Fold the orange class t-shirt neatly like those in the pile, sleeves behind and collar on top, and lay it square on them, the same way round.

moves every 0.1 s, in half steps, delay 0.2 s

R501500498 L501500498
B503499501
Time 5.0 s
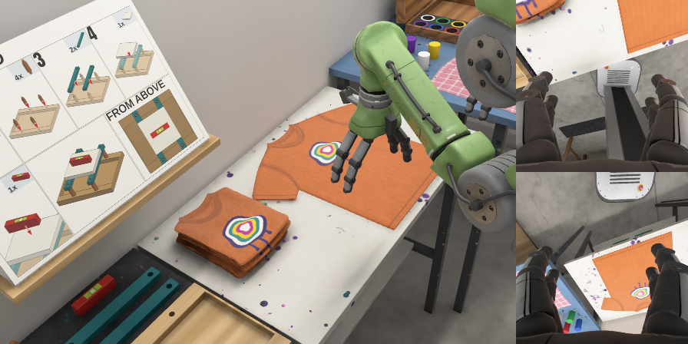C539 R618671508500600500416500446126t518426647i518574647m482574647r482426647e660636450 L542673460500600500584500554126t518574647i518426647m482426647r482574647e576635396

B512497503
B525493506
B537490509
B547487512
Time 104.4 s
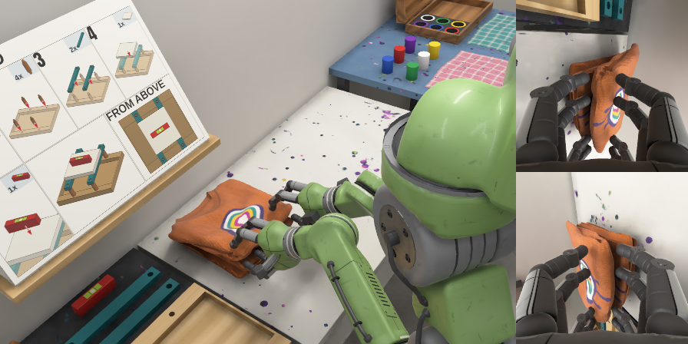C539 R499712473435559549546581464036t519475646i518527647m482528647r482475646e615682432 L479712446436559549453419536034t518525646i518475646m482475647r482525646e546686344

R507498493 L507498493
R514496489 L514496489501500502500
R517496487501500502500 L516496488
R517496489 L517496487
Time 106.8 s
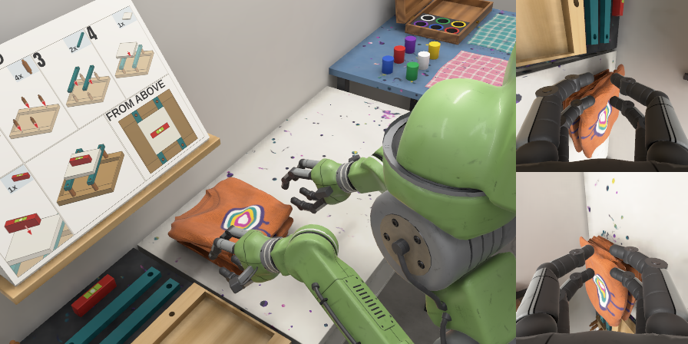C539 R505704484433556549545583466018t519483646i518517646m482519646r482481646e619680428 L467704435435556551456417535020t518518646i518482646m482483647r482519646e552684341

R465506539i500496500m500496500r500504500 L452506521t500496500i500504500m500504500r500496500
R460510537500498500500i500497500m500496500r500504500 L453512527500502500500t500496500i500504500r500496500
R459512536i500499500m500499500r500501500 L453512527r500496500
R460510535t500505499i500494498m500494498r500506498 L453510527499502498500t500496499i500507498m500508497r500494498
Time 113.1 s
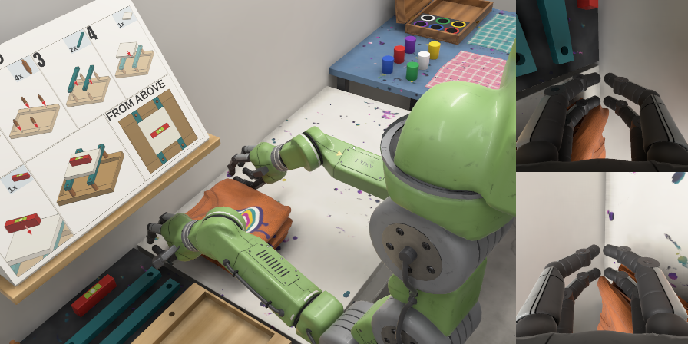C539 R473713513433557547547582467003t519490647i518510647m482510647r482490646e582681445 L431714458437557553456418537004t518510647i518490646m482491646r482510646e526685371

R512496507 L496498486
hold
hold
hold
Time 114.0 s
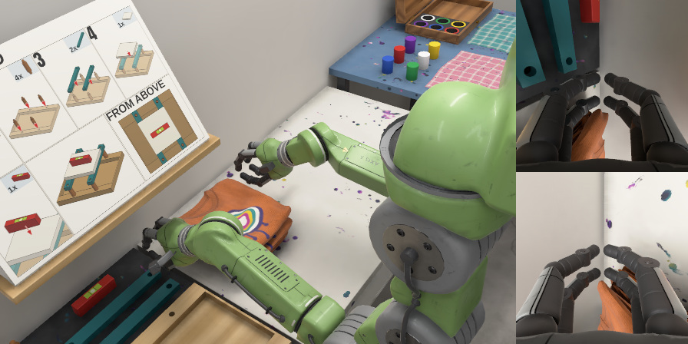C539 R477712514434558548547581466005t519489647i518511647m482511647r482489646e584681445 L430712453437557552455418536006t518511647i518489646m482489646r482511646e527686369

R528474480499502498500t500483499i500518500m500518500r500482500 L527476476499498498500t500517499i500482500m500482500r500518500
R529476482498502497500t500483499i500519500m500519500r500482500 L525476477498498497500t500518500i500481500m500481500r500519500
R527474483498502497500t500483500i500519500m500519500r500481500 L527474478t500518500i500481500m500481500r500519500
R529476482498502497500t500483500i500519500m500519500r500481500 L527476478498498497500t500518500i500481500m500481500r500519500
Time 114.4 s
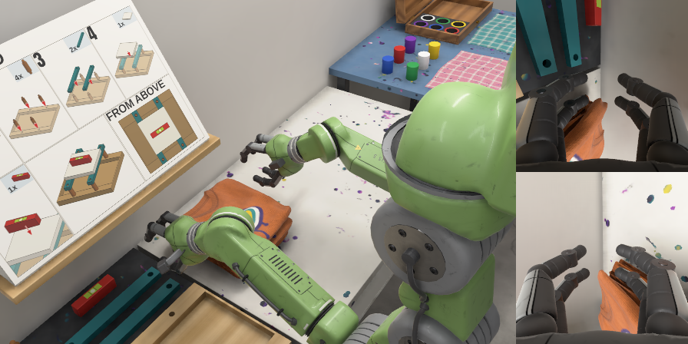C539 R483707510435559548547581465044t519469647i518530647m482529647r482470647e589681441 L436707448437559550454419536045t518531646i518470647m482470647r482530647e531686366

R528476480t500482500i500518500m500518500r500481500 L525476477t500517500i500481500m500481500r500519500
R529476479499502498500t500482500i500518500m500518500r500482500 L525476477499498498500t500516500i500482500m500482500r500518500
R535478477496502498500t500482500i500518500m500518500r500482500 L529478472496498498500t500517500i500482500m500482500r500518500
R540480477495500496500t500483500i500518500m500518500r500482500 L535482469495500496500t500518499i500482499m500482499r500518499
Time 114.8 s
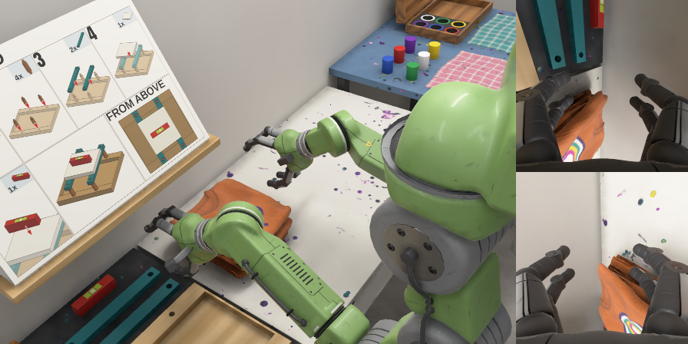C539 R489702506437561548549579463089t519447647i518552647m482552647r482448647e593681439 L441702444437561549452421537091t518554647i518447647m482447647r482553647e534686363

R543484478496500493500t500491500i500513499m500513499r500487499 L535482466497500495500t500510500
R544484477496500493500t500495500 L535484466497500495500t500505500
R544484477497500495500t500496500r500498500 L535484466497500495500t500503500
R543484478497500495500t500498500 L535484466494500494500t500502500
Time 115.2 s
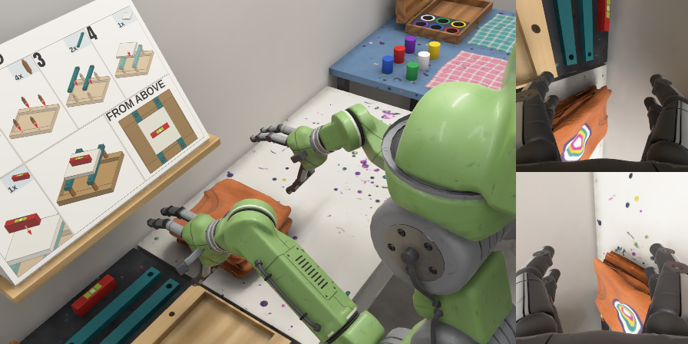C539 R497698502439564546551576461126t519428647i518573647m482573647r482427647e599680436 L448698437439564547449423538126t518572647i518427646m482427646r482574646e538686359

R542484476497500495500 L535484466494500494500
R542482476497500495500 L536484467496500493500t500499500
R544484477494500494500 L535484466497500495500
R544484477494500494500 L535484466497500495500m500500501
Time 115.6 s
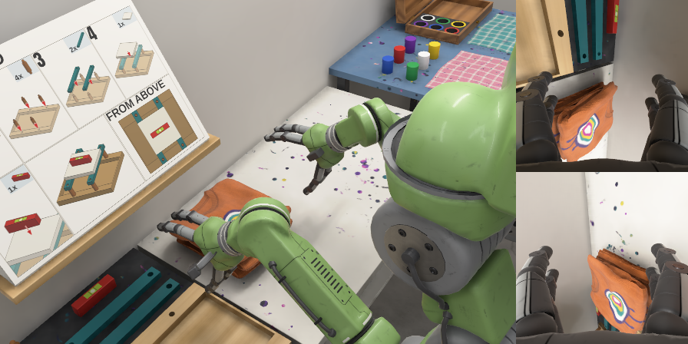C539 R505696497441567545553574459126t519426647i518574646m482573647r482426647e605679432 L454696431441567545447426541126t518575647i518426646m482426646r482574646e543685355

R544484477497500495500 L535484466497500495500
R543484475497500495500 L535484466494500494500
R544484477497500495500 L536484467494500494500
R543484478496500493500 L536484467497500495500
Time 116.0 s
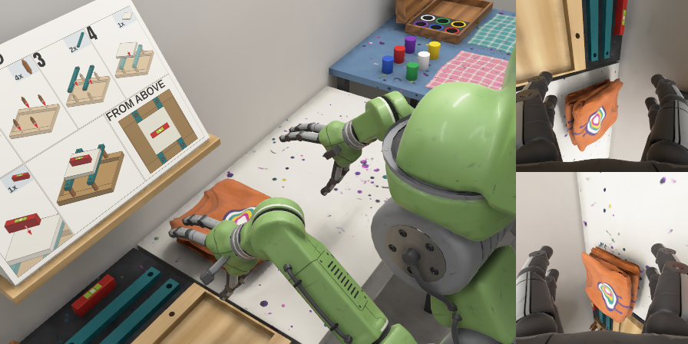C539 R515692492444571543556571457126t519426647i518574646m482573647r482426647e610677429 L463692423444571543444429543126t518574647i518426646m482425647r482574646e547683350

R543484478496500493500 L535484466497500495500
R542484476497500495500e524494485 L535484466497500495500
R543486475497500495500e522502486 L535486466496500493500
R540486477495500496500e516504488 L533486470494500494500
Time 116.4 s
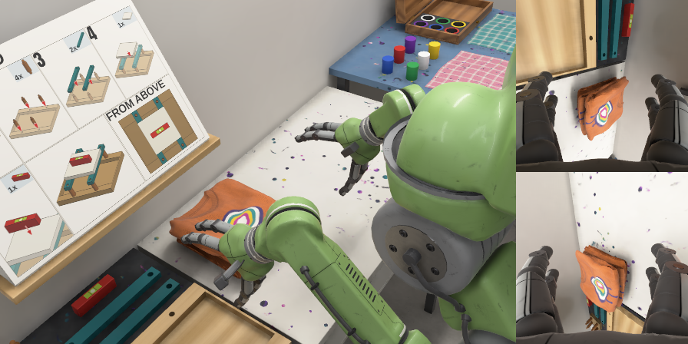C539 R524689487447574540559567455126t519426647i518574646m482573646r482426647e616674425 L470689416447574541441433545126t518574647i518426646m482426647r482574646e552681346

R526490486e507502493 L520490480
hold
hold
hold
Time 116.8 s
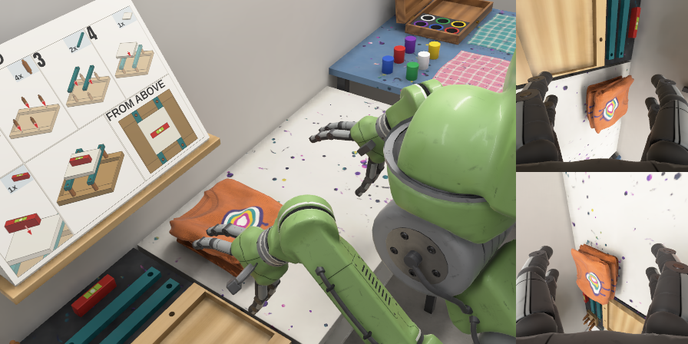C539 R531687483448576539560565453126t519426647i518574646m482573646r482426647e620675422 L475687411449576539440435547126t518574647i518426646m482426647r482574646e556680343

hold
L502500499
hold
hold
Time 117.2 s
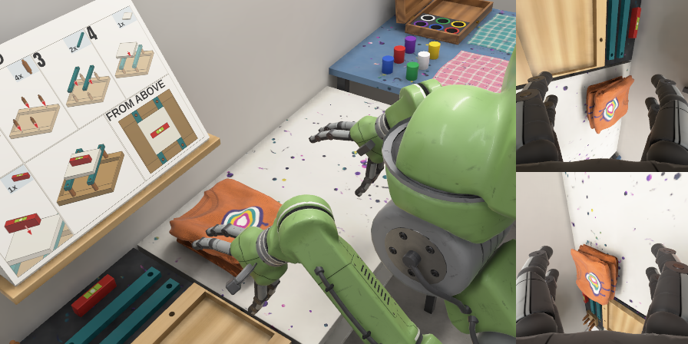C539 R530687483448576539561564453126t519426647i518574646m482573646r482426647e620675422 L475687411449576539439436547126t518574647i518426646m482426647r482574646e556680343

hold
hold
hold
hold
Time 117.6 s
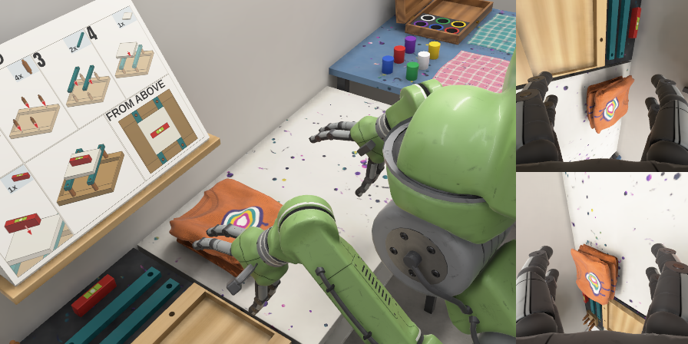C539 R531687483448576539561565453126t519426647i518574646m482573646r482426647e620675422 L475687411449576539439436547126t518574647i518426646m482426647r482574646e556680343

hold
hold
hold
hold
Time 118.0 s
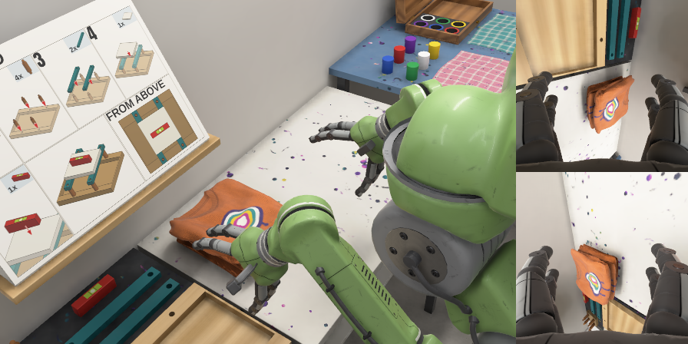C539 R531687483448576539561565453126t519426647i518574646m482573646r482426647e620675422 L475687411449576539439436547126t518574647i518426646m482426647r482574646e556680343

done
